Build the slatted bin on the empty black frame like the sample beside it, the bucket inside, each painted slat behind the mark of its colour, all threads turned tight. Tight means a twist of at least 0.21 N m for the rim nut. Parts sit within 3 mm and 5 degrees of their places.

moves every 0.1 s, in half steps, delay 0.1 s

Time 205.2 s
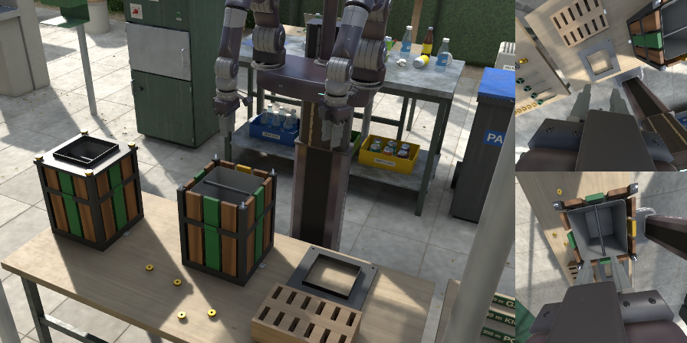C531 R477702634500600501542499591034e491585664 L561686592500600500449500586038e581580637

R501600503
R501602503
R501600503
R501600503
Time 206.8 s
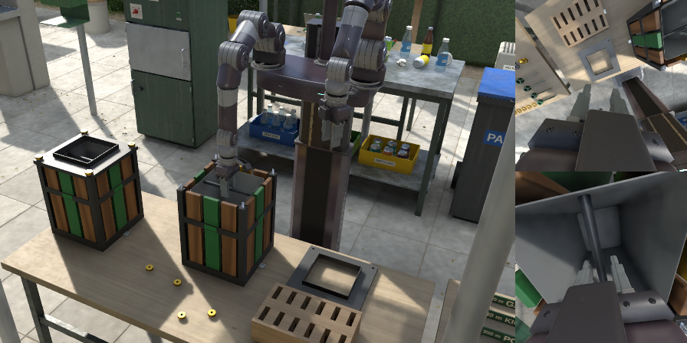C531 R477762633500600500542500591034e482637645 L561686592500600500449500586038e581579637

hold
hold
R501500503
R501494503
R501490503
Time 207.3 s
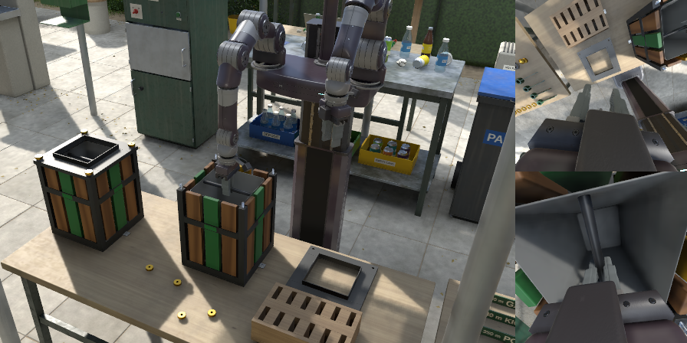C531 R477761633500600500542500591014e482636645 L561686592500600500449500586038e581580637

R502490504
R504494508
R503502507
R501506503500500500521
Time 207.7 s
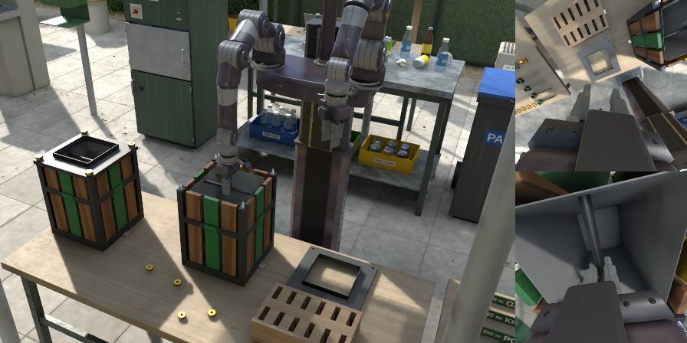C531 R477761634500600500542500591014e482636645 L560686592500600500449500586038e581579637

hold
hold
hold
hold
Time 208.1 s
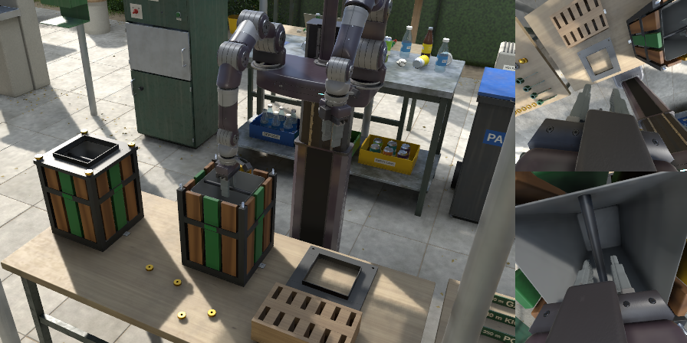C531 R477762634500600500542500591035e482637645 L561686592500600500449500586038e581580637

R502486504 L502498504
R502472504
R502448501
R500426500
